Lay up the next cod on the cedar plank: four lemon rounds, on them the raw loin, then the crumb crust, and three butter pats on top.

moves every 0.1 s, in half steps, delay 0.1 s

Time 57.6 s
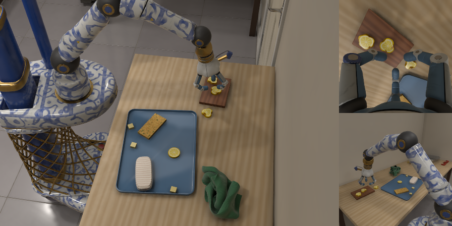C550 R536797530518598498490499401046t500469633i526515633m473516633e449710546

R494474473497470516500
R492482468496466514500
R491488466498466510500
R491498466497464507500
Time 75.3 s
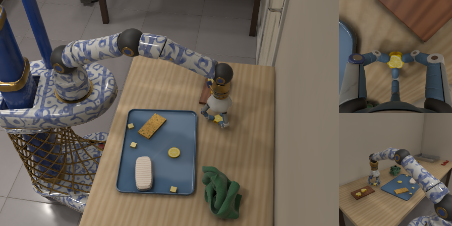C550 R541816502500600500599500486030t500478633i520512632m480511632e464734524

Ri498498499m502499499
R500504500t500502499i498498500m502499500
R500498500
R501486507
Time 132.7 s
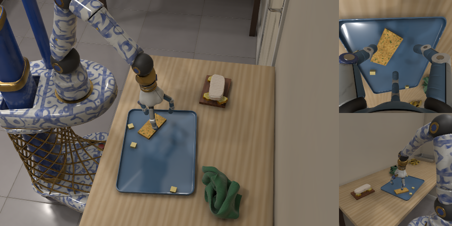C550 R481802495509599494581489443089t500447647i545526646m455526647e419694534

R489532491509502515500
R495524496505500509500
hold
R500502500
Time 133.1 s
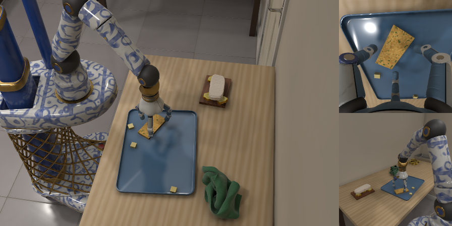C550 R478808493500600500581500441089t500447647i545526646m455526647e425697531

hold
hold
R502504501
R503510503
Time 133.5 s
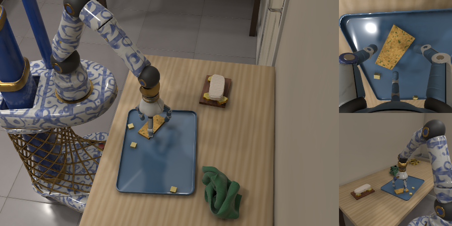C550 R478808493500600500581500441089t500447647i545526646m455526647e425697531

R505516504
R503518503
R500518500
R500514500
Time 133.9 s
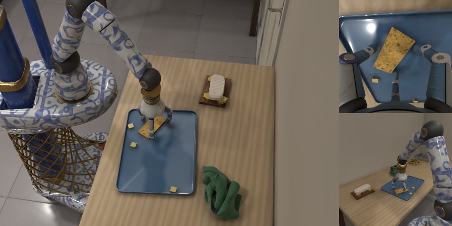C550 R479812494500600500581500441089t500447647i545526646m455526647e427698530

R501510498
R500506500
R500506500500500500500m500501501
hold
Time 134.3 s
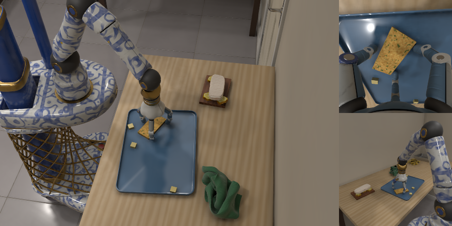C550 R479812493500600499581500441089t500447647i545526646m455525646e427698530

Ri499500501m501501501
R500508500t500506500i494497501m506498501
R500510500t500512497i490494496m511495495
R500514500t500512495
R500518500t500512492i490494492m510494492
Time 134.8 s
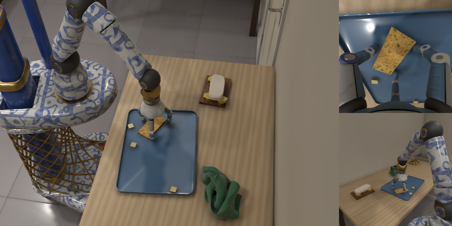C550 R479813494500600500581500441075t500453645i539523644m462522644e427698530

R501518498t500513490i489494489m510494490e503506488
R501518498t500509493i494497494m504497494
R501512498t500504498i495497495m504497495
Rt500502500m503498497
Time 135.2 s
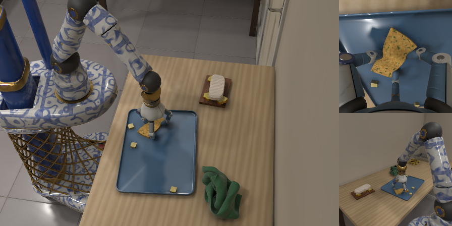C550 R479815494499600500581501441054t500464635i530518635m470517635e428699528

Rt500502500
Rt500504499
Rt500505497
Rt500505499i499499500m501499500
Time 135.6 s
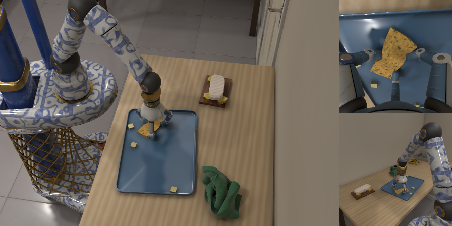C550 R479815494499600500581501441051t500465634i528517633m472517633e428699528

Rt500503501i496497498m504497498
Rt500505501i493495497m507495497
Rt500504500
Rt500505499i494496498m506496498
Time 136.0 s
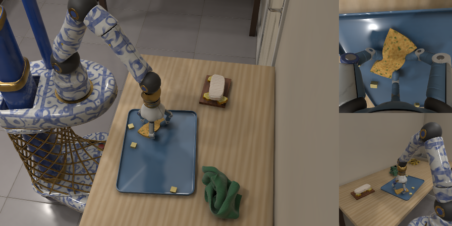C550 R479815493500600500581500441044t500468634i525515632m475515632e428699528

Rt500504497
hold
hold
Rt500503499i498498500m503498500
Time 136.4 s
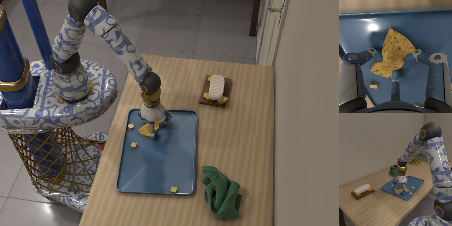C550 R479816493500600500581500441039t500470632i522513631m478513631e428699528

Rt500502500i499499500m502499500
R500498500m501499500
R500494500i500499500m500499500
R500490500t500502500i501500500m499500500
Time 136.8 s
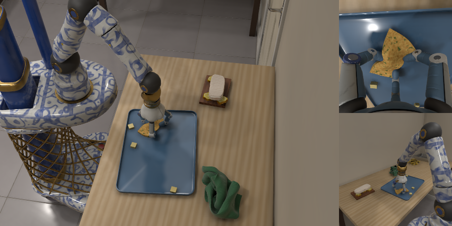C550 R479815493500600500581500441038t500470632i523513632m478513632e428699528

R500488500i501501500m498501500
R500486500i501500500
R500486500t500502500m499500500
R500488500i500499500
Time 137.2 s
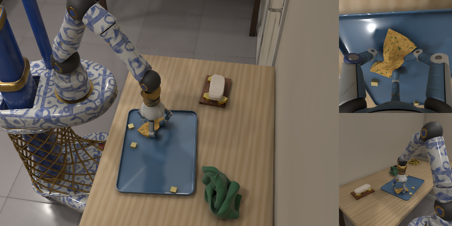C550 R479813493500600500581500441042t500471633i524515632m475515633e426698529

hold
hold
Rm501498500
hold
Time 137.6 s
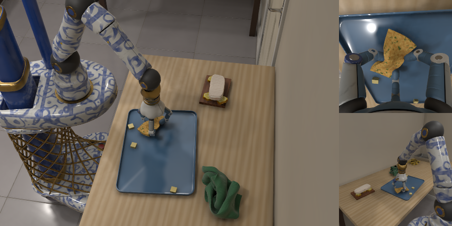C550 R479812493500600500581500441042t500471633i525515633m475515633e426698529

R500494500
R502484501t500502500i499498500
R505470504499498497500m501498500
R513458510498498495500t500502499
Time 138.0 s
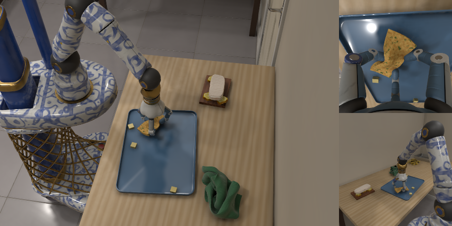C550 R479810493500600499581499441041t500472633i525514633m475514633e424697530

R526450520495496491500m502499499
R545448532491492485500
R560452543490488483500i499499499
R573460553492484483500
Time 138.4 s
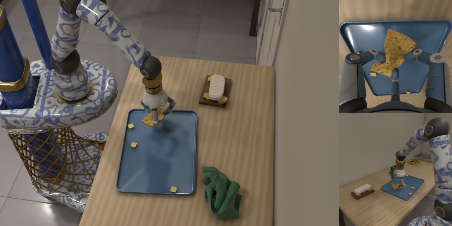C550 R487799498509600495583490445040t500473632i525514633m476514633e420694536

R581470556495482485500
R584480558498482488500
R587486556499482493500
R588490559499480497500
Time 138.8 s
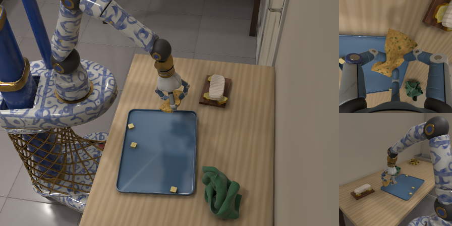C550 R504794510518598493588481457039t500473632i524514633m476514633e425696538

R586494558498480499500t500500499
R586498558500480500500t500500499m500499499
R589504557501480503500t500499500m499500500
R589512557502480510500t500499501i500501500
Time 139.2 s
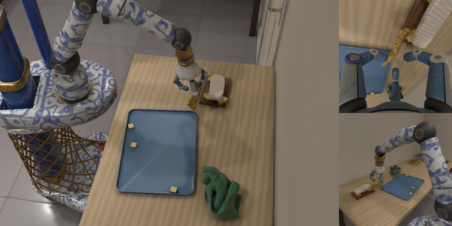C550 R522793522518598496593481470038t500473632i524513632m477513632e438702538

R585516556503482514500
R578522551504486517500
R565526541504490517500
R549532532502492516500
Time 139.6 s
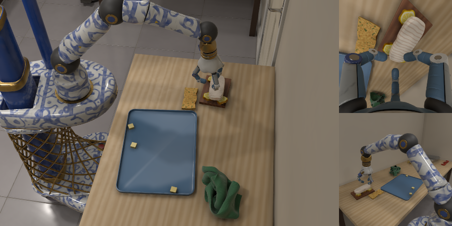C550 R539797534507600499598493481040t500472633i524514632m476513632e457718540

R533530520500496511500
R517526512500498504500
R506516502
hold
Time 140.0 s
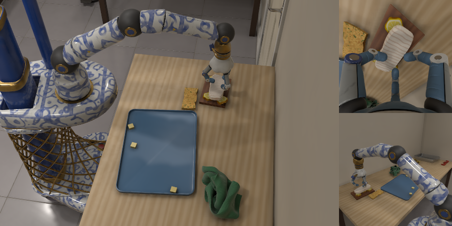C550 R544803538500600500599500484040t500472633i524514632m476513632e464727541

R500502500
hold
hold
R501490498
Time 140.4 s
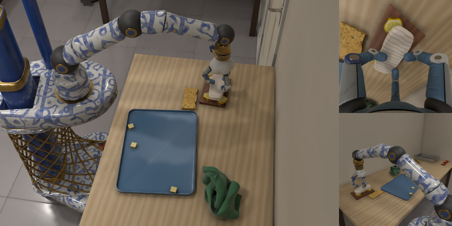C550 R544803538500600500599500484040t500472633i524514632m476513632e464727541

R501482498
R500478500
R497478501
R500486500
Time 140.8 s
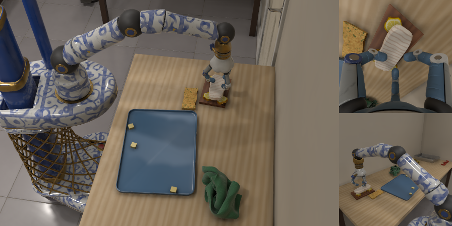C550 R545800537500600500599500483040t500472633i524514632m476513632e463726541

hold
R500500500
hold
Rt500497500i503501500m497502500
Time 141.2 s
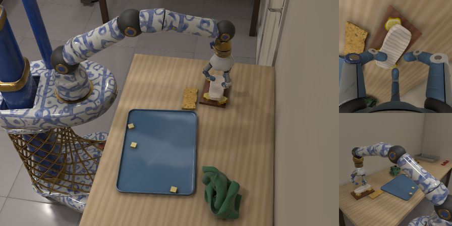C550 R545799537500600500599500483040t500472633i524514632m476513632e463726541

Rt500493504i508504506m493505506
Rt500489510i512507512m488507512
Rt500484513i514508513m486508513
Rt500482509i511506507m489506507
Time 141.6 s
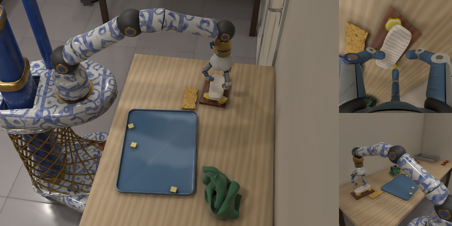C550 R544799537500600500599500483062t500462640i534520642m466520641e463726541

Rt500483505i513508503m487508503
Rt500486501i516509500m487508500
Rt500484499i513508500m484509500
Rt500481499i516509500m482510500
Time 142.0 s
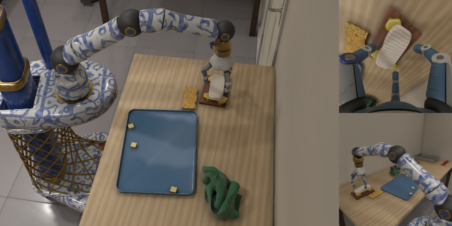C550 R545799537500600500599500483101t500441647i551530647m450529646e464726541

Rt500480499i517510500m486508501
Rt500489500i511506501m487507500
Rt500496501m493504500
Rt500499501i503501500
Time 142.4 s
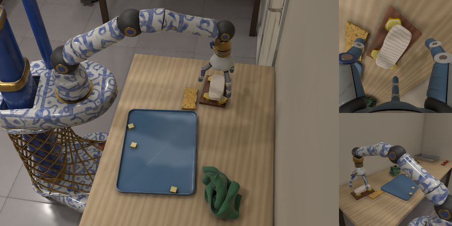C550 R545799537500600500599500483142t500420647i569540647m431540647e464726541

Rt500498500
R498504499t500497499
R496518498t500499499
R494532498
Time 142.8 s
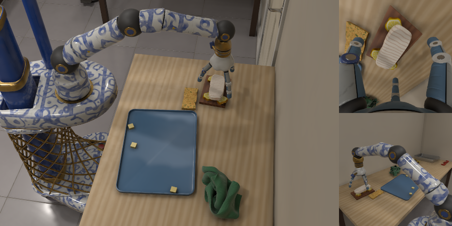C550 R544799537500600500599500483142t500418647i571541647m429541647e463726541

R494542498
R496542498
R498532499
R499522502
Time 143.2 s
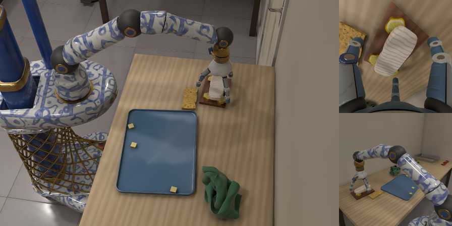C550 R543808537500600500599500484142t500418646i571541647m429541647e464727540

R496510505
R492502508
R491498507
R492500508
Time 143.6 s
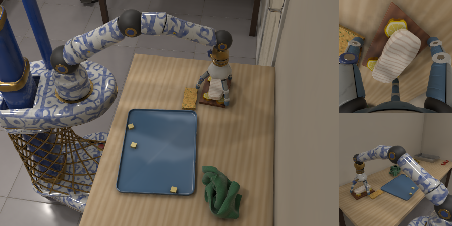C550 R542810538500600500599500484142t500418646i571541647m429541647e463726541

R492500508
R492498508
Rm501499500
hold
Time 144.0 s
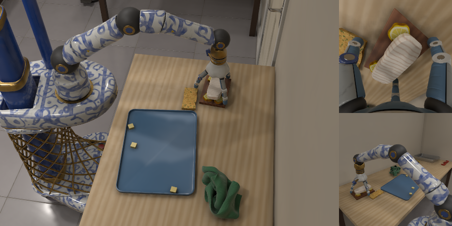C550 R541810540500600500599500484142t500418646i571541647m429541647e462724541

hold
hold
R503494499t500505500i496498500m504497500
R504486495t500510500i491496500m509495500
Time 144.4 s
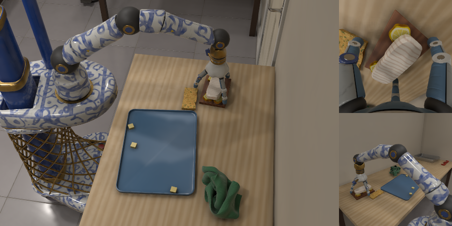C550 R541810540500600500599500484142t500418646i571541647m429541646e462725541

R503472497t500512500i490495500m511494500
R501460498t500510500i491495499m511494500
R496456498501498498500t500507500i491495499m511494500
R491460496500498496500t500505500i491494500m511494500
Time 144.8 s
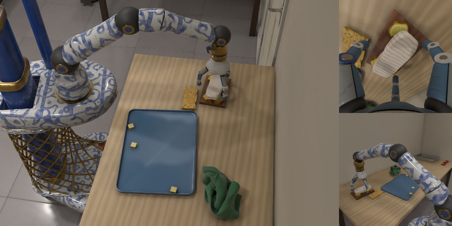C550 R541803539500600500599499484119t500433647i558534647m442534647e461723541

R477460492498500488500t500505500i490494500m511494500
R460460487498500484500t500506500i495497500m504497500
R438468478499500487500t500507500i496498500m504497500
R425484472499500493500t500508500i496498500
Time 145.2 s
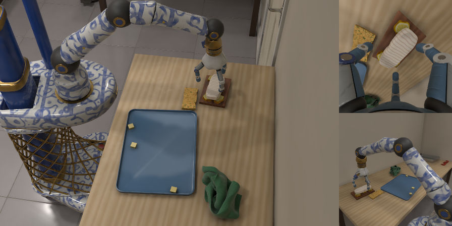C550 R536795537509600499598491485099t500440647i549528647m452528646e449710541

R421510471t500499500i495497500m505497500
R428532474500498504500t500506500i485491499m514492499
R448550480502498512500t500502500i499500500m499500500
R469556487502500516500t500501500i501501500m498501500
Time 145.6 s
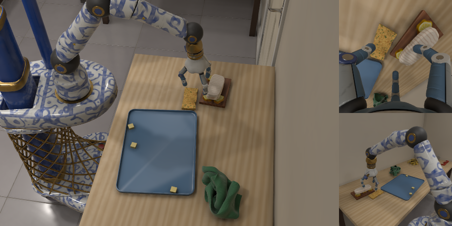C550 R520799531510600499598490485080t500446647i539523646m461522646e440704539

R486550492500500515500t500501499i506504500m493504500
R493538495502500512500t500502500
R498522499501500507500
hold
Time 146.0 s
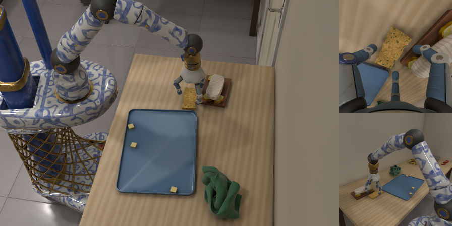C550 R517808530500600500599500485088t500447647i544526646m455526646e445707538

hold
hold
R499506502
R497514503500498500500
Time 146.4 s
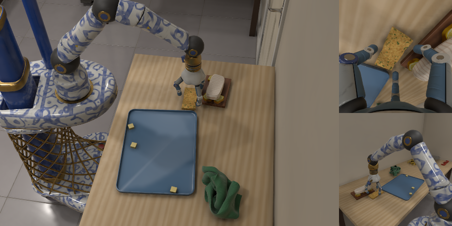C550 R517809530500600500599500485088t500448647i545526646m455526646e445708538

R497518501
R500518500
R502516501
R500512500
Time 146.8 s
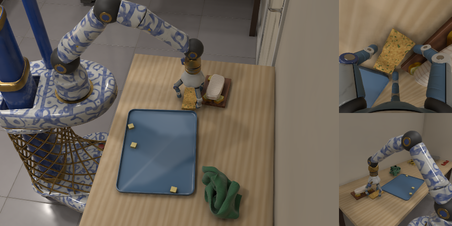C550 R517813530500600500599500486088t500448647i545526646m455526646e447709538

R500506500
hold
R500502500
R500502500500500500500m500500501
R500504500t500503500i497498501m503499501
R500508500t500508500i493496500m508496500
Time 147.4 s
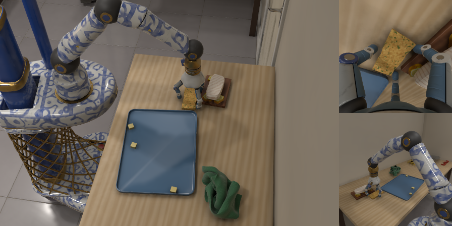C550 R517813530500600500599500486088t500449647i545526646m455526646e447709538

R500514500t500512494i489494495m511494495
R498520499t500512492
R500524500t500511491i490494491m510494491
R498524499t500507493i492495492m509495492
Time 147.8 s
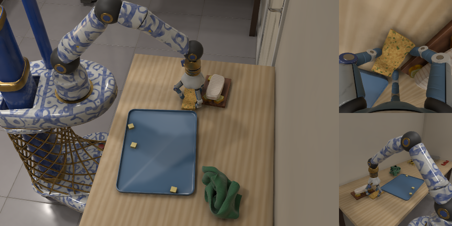C550 R517815530501600500599499486064t500462639i536520640m464520640e447709537

R497522501t500504496
R500516500i494497495m506497495
R503514499
Rt500503500i497498498m503498498
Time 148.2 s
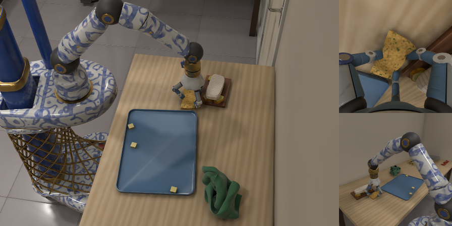C550 R516816530499600500599501486052t500463634i528517633m472517633e448710537

Rt500505499
Rt500506499
Rt500503502i498498499m502498499
Rt500504501i494497498m506497498
